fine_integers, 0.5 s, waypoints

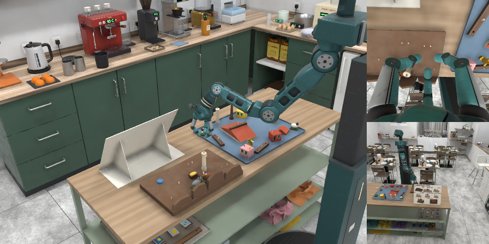R 511 282 176, 0 1 -100, -48 -87 -1, 32, tips 0 -24 152, 21 12 153, -21 12 152. Base. Camera -636 1324 1111, 68 -54 -49, -64 -77 -4
51085,28163,17580,-30347,7845,75,3204,0,-2423,15244,2114,1221,15256,-2106,1216,15248,0,0,0

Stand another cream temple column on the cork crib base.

60994,11404,18111,-27855,13659,-390,3351,0,-2599,15245,2145,1192,15252,-2206,1316,15248,1,0,1
